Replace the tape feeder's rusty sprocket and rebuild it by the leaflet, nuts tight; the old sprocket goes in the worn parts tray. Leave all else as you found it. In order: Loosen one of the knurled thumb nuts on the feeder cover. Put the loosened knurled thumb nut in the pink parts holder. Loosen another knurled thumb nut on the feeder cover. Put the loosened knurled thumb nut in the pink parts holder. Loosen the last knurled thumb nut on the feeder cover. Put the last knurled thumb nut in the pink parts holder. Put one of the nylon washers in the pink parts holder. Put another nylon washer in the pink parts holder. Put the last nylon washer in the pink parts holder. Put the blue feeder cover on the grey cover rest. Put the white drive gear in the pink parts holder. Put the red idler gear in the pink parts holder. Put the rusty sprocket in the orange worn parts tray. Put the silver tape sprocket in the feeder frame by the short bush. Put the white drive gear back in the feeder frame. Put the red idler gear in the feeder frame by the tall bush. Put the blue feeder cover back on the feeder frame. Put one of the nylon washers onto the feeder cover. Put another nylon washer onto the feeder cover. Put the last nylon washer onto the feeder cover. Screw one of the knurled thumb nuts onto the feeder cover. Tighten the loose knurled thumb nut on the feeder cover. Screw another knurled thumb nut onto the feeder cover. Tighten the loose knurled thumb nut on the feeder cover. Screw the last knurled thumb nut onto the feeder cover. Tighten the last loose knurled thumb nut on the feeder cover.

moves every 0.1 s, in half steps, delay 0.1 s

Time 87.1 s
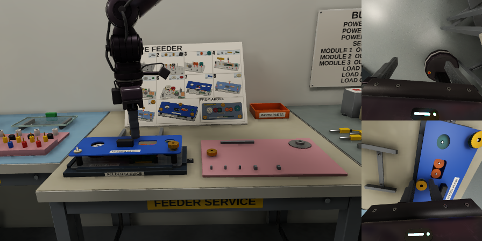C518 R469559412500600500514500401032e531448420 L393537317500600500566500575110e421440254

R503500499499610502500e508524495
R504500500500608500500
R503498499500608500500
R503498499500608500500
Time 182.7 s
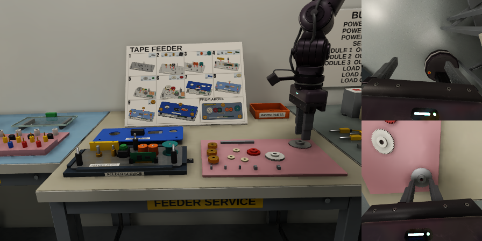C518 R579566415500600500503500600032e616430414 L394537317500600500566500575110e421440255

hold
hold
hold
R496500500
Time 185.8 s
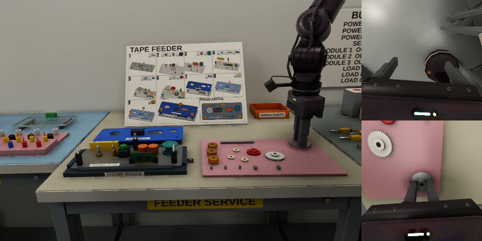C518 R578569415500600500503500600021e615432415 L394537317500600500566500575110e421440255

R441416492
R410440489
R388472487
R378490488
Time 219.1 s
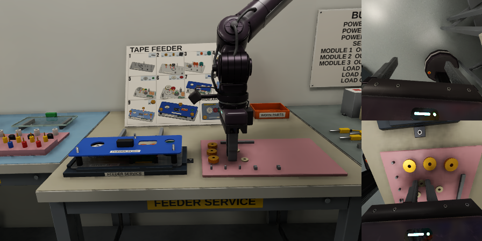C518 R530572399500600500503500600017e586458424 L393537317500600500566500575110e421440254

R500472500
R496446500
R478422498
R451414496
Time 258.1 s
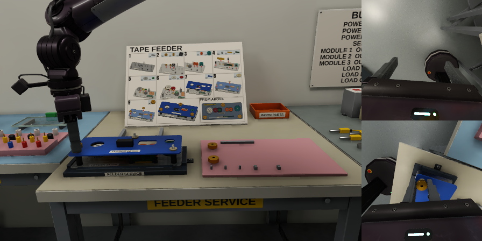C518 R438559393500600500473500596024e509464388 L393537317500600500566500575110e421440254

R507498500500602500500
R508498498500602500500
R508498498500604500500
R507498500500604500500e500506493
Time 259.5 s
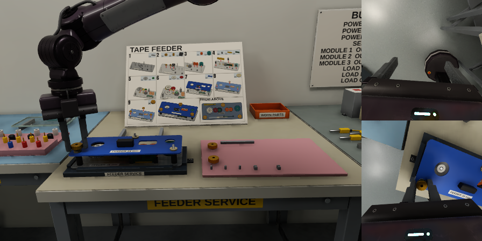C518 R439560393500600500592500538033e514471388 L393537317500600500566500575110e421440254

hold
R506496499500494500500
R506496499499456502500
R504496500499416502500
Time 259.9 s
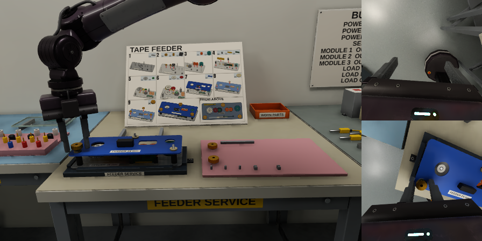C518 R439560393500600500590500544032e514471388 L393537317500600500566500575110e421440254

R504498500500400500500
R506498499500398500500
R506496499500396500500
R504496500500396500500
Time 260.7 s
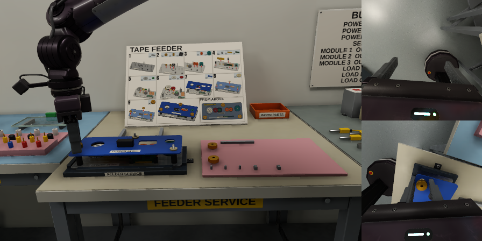C518 R439560393500600500458500591032e509464388 L393537317500600500566500575110e421440254

R507496500501398503500
R507498500500396500500
R507496500500396500500
R504496498500396500500
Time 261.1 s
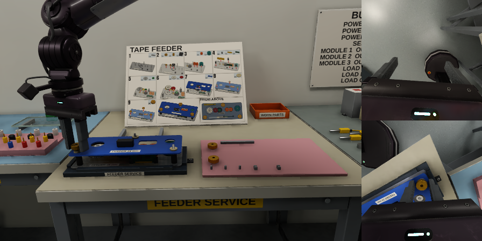C518 R438560393500600500406500534032e508462389 L393537317500600500566500575110e421440254

R507498500500398500500
R506496499500396500500
R507496500500396500500
R506496499500396500500
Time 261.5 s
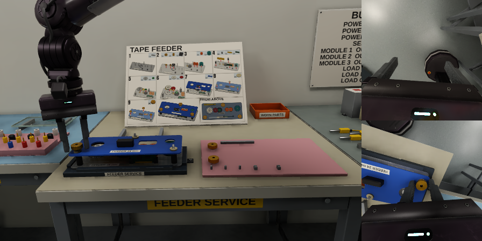C518 R438560393500600500410500457032e506460388 L393537317500600500566500575110e421440254

R507496500500396500500
R508496498500396500500
R508496498500396500500
R507496500499398502500
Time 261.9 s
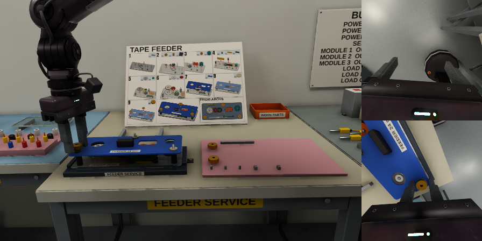C518 R438560393500600500467500406032e505457387 L393537317500600500566500575110e421440254

R507496500499398502500e491482499
R507496500500396500500
R507496497500396500500
R507498497500404500500
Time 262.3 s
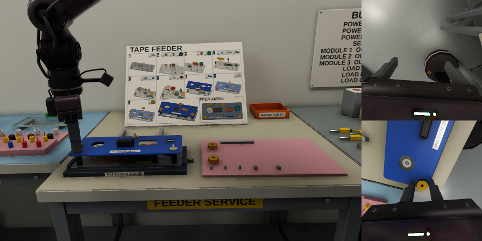C518 R438559394500600500544500410032e504454389 L393537317500600500566500575110e421440254

R507498500500440500500
hold
hold
hold
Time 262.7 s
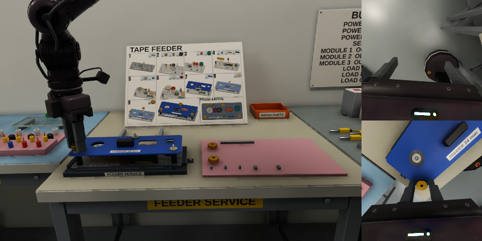C518 R439560393500600500573500432032e503451389 L393537317500600500566500575110e421440254

R506496499500500500468
hold
hold
hold
hold
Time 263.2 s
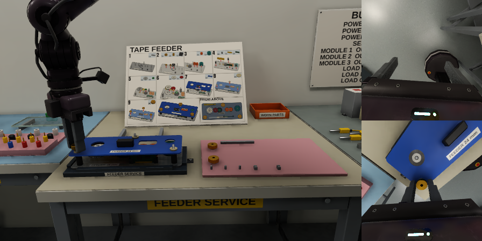C518 R438559393500600500573500432025e503451389 L393537317500600500566500575110e421440254

hold
R506498501502524501500
R506498501502566501500
R506498501500594500500
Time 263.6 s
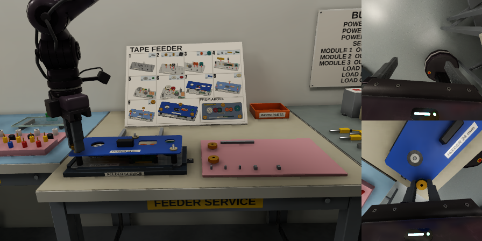C518 R438559393500600500562500422024e503452389 L393537317500600500566500575110e421440254

R507498500501604503500
R507498500502604501500
R507498500500604500500
R507498500500604500500
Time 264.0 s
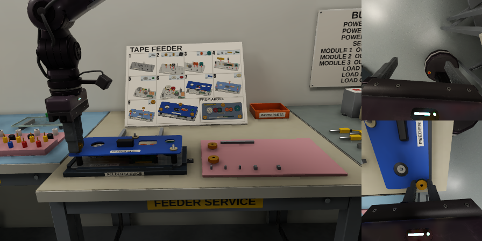C518 R438559393500600500490500401024e505455388 L393537317500600500566500575110e421440254

R507498500500604500500
R508498498500604500500
R508498498499604502500
R508498498500604500500
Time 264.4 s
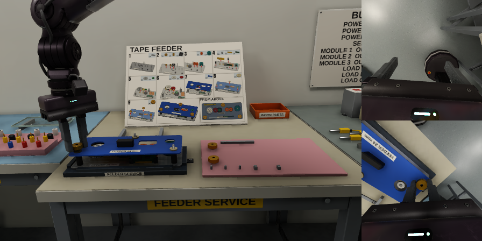C518 R438560394500600500428500430024e505458387 L393537317500600500566500575110e421440254

R508498498500604500500
R507498497499602502500
R507498497499604502500
R506498499500604500500
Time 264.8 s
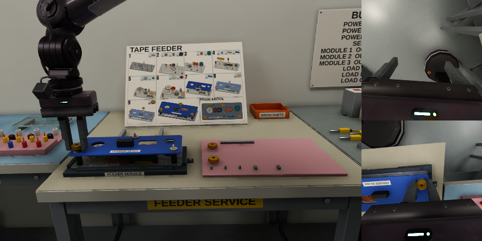C518 R439560394500600500401500512024e507460388 L393537317500600500566500575110e421440254

R506498499502604501500
R506498499501604503500
R506498499499604502500
R506498499499604502500
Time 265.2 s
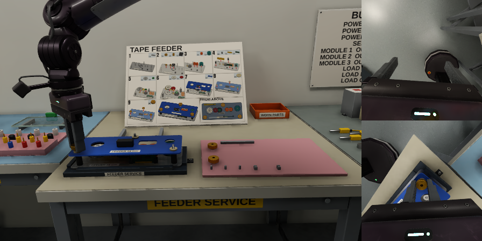C518 R439560394500600500439500579024e509463388 L393538317500600500566500575110e421440254

R506498499499604502500
R506498499500602500500
R506498499500604500500
R504498500502604501500
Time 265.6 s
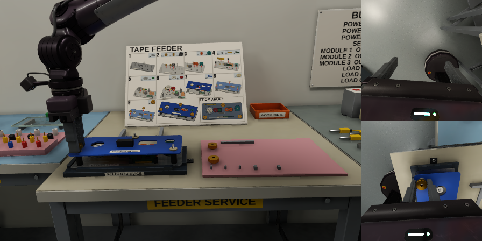C518 R439560393500600500513500599024e511466388 L393537317500600500566500575110e421440254

R504498500502604501500
R506498501501604503500e504510498
R506498501502604501500
R506498501500580500500
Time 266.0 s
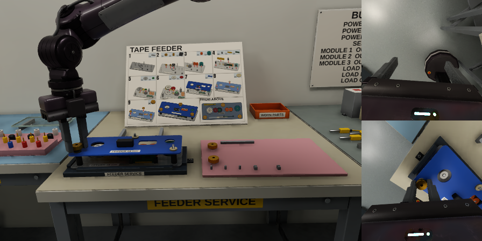C518 R439560393500600500580500560024e513469388 L393538317500600500566500575110e421440254

R506498501500538500500
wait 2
R506498501500500500510
R506498501500500500508
hold
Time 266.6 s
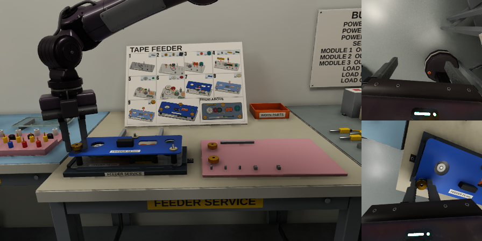C518 R439560393500600500593500537024e514471388 L393537317500600500566500575110e421440254

hold
hold
hold
R504496498500492500500
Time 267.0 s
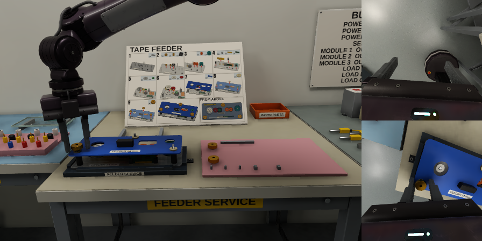C518 R439560394500600500593500537032e514471388 L393537317500600500566500575110e421440254

R506496499500456500500
R504498500499416502500
R504498500499398502500
R504496500500396500500
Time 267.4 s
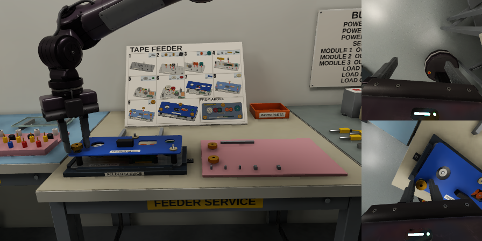C518 R439560393500600500576500565032e513469388 L393537317500600500566500575110e421440254

R506496499500398500500
R506496499500398500500
R506498499500396500500
R506496499500396500500
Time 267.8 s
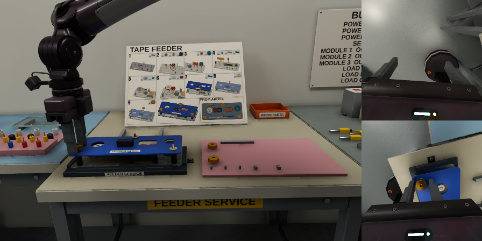C518 R439560394500600500508500600032e510466388 L393537317500600500566500575110e421440254

R507496500500396500500
R507496500499396502500
R506496499499396502500
R506496499502396501500
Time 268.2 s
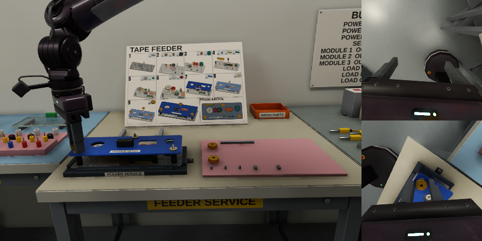C518 R439560394500600500434500575032e509463388 L393537317500600500566500575110e421440254

R506496499502396501500
R507496500500396500500
R507496500500396500500
R506496499500398500500
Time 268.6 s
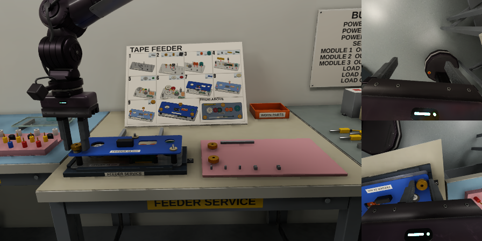C518 R439560394500600500400500506032e507461388 L393537317500600500566500575110e421440254

R507498497500398500500
R506496499500396500500
R507496500500396500500
R507496500500396500500
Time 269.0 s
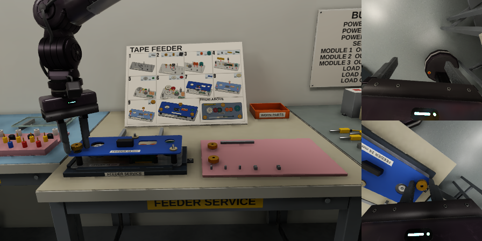C518 R438560394500600500425500433032e506459387 L393537317500600500566500575110e421440254

R508496498499396502500
R508494498499396502500
R509498501500396500500e490482496
R507498500500396500500e486480492
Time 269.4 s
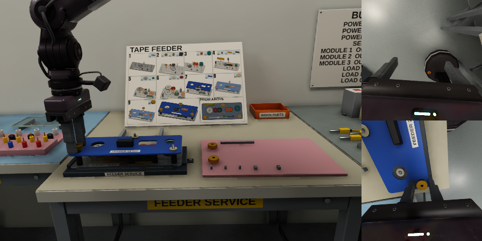C518 R439560393500600500495500400032e505456389 L393537317500600500566500575110e421440254

R506496499500396500500
R506496499500404500500
R506496499500440500500
hold
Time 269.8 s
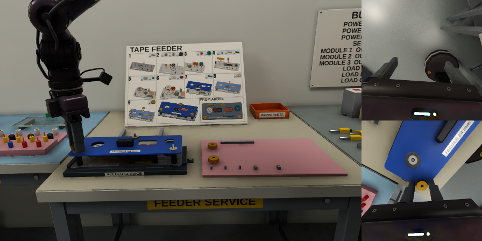C518 R439560394500600500566500425032e504451389 L393537317500600500566500575110e421440254

hold
hold
R507498500500500500468
hold
hold
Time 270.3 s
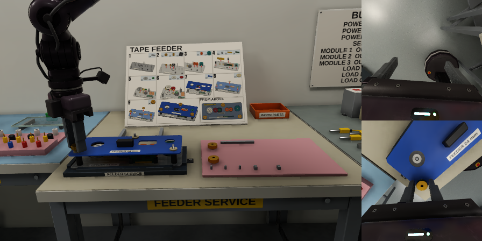C518 R439560394500600500573500432032e503451389 L393537317500600500566500575110e421440254

hold
hold
hold
R506498499502524501500
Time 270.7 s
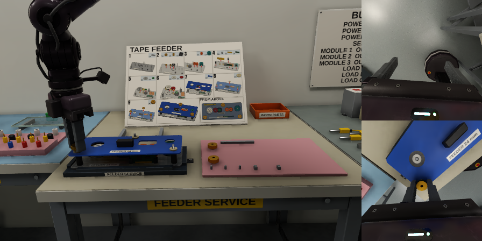C518 R439560394500600500573500432024e503451389 L393537317500600500566500575110e421440254

R506498499501566503500
R506498499499594502500
R506498499500604500500
R506498499500604500500
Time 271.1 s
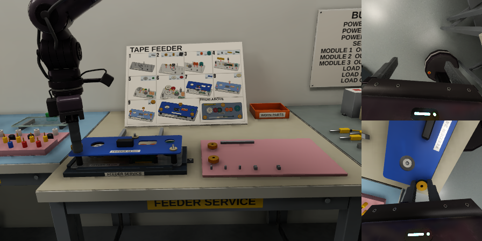C518 R439560393500600500529500404024e504453389 L393537317500600500566500575110e421440254

R504498500499604502500
R504498500499604502500
R506498501500604500500
R506498501502604501500
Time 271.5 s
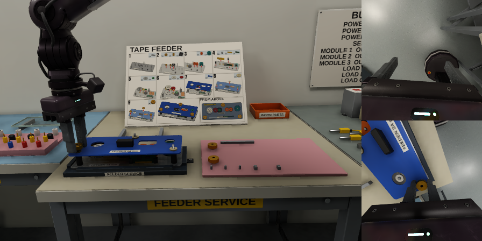C518 R439560393500600500452500412024e505457388 L393537317500600500566500575110e421440254

R506498501502602501500
R506498501500602500500
R506498501500604500500
R506498501502604501500
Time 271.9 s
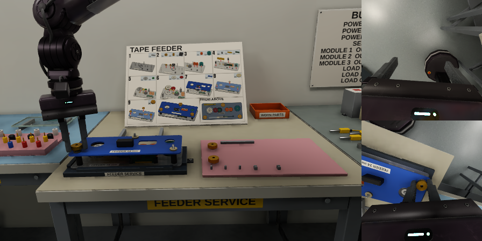C518 R439560393500600500404500472024e506459387 L393537317500600500566500575110e421440254

R506498501502604501500
R508498503500604500500
R508498503499604502500
R508498503501604503500
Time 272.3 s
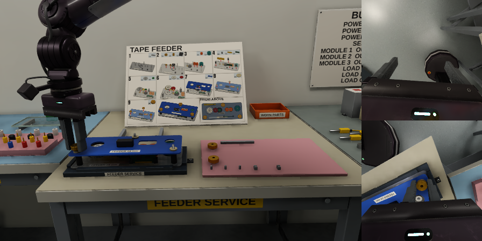C518 R438560393500600500412500548024e507461387 L393537317500600500566500575110e421440254

R508498503500604500500
R509498501500604500500
R509498501500604500500
R509498501500604500500
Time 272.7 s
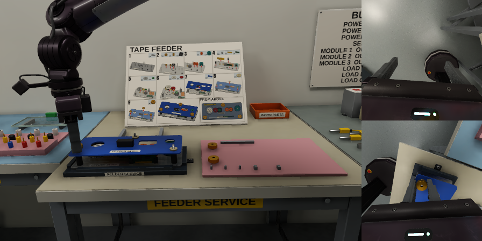C518 R438560393500600500473500596024e510464389 L393537317500600500566500575110e421440254

R509498501500604500500
R509498501500602500500
R507498500500602500500
R507498500500604500500
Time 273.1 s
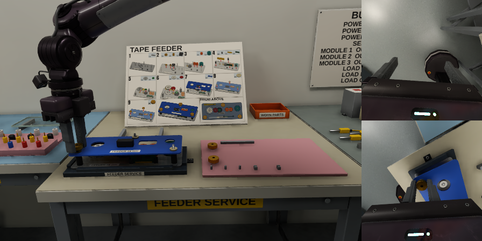C518 R438560393500600500549500587024e512468389 L393537317500600500566500575110e421440254

R507498500500604500500e503508492
R507498500500580500500
R507498500500538500500
hold
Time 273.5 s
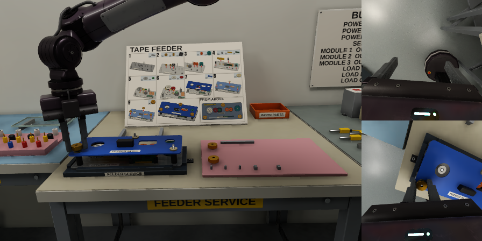C518 R439560394500600500592500540024e514471388 L393537317500600500566500575110e421440254

R507498500500500500500
hold
R508498498500498500510
R508498498500498500508
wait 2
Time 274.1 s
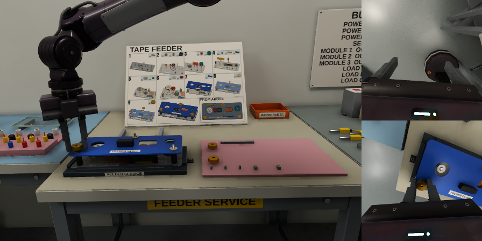C518 R439560394500600500593500538024e514472388 L393538317500600500566500575110e421440254

hold
hold
R503498499500476500500
R503498499500434500500
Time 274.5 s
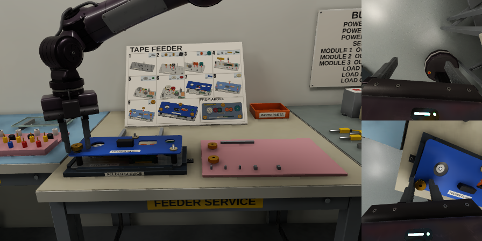C518 R439560394500600500592500538032e515472388 L393537317500600500566500575110e421440254

R503496499500406500500
R503496499499398502500
R506496499500396500500
R507496500500396500500
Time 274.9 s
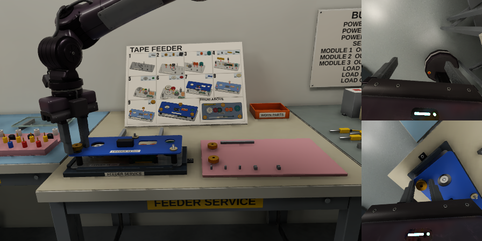C518 R439560393500600500553500585032e512468388 L393538317500600500566500575110e421440254

R504496500500398500500
R506498499500398500500
R504496498500396500500
R507496500500396500500
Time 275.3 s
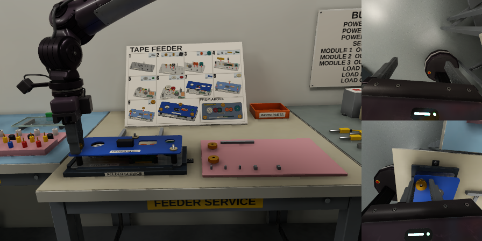C518 R439560394500600500487500599032e510465388 L393537317500600500566500575110e421440254

R507496500500396500500
R507496500500398500500
R506496499500398500500
R506496499499396502500
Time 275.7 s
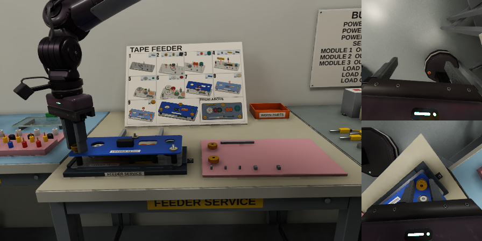C518 R439560394500600500415500552032e508462388 L393537317500600500566500575110e421440254

R506496499499396502500
R507496500500398500500
R506496499502398501500
R507496497502396501500
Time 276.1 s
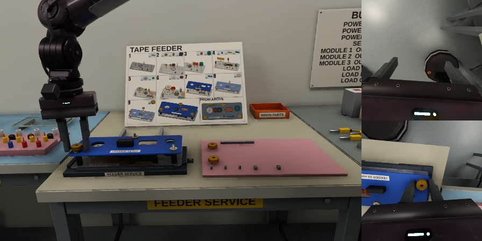C518 R439560394500600500403500476032e507460387 L393537317500600500566500575110e421440254

R507496500500396500500
R507496500500398500500
R507496500500398500500
R507496500500396500500e488482493
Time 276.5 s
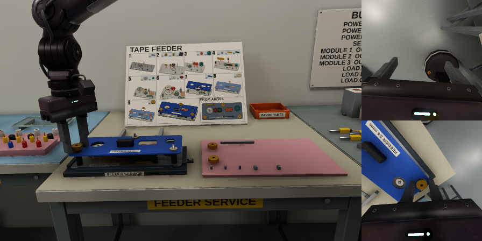C518 R438560393500600500448500415032e506458388 L393537317500600500566500575110e421440254

R507496500500396500500
R508498498500398500500
R507498497500398500500
R507496500500398500500
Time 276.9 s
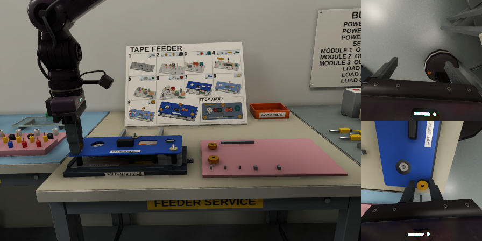C518 R439560393500600500524500403032e504454389 L393537317500600500566500575110e421440254

R507496500500420500500
R507496500500462500500
hold
hold
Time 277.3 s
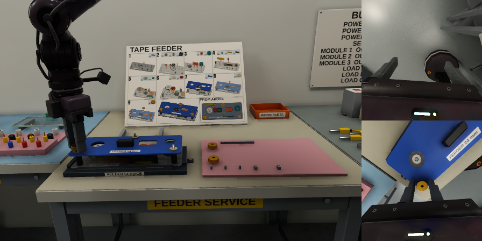C518 R439560394500600500572500431032e503451389 L393537317500600500566500575110e421440254

R506498499
hold
hold
R507496500500500500468
hold
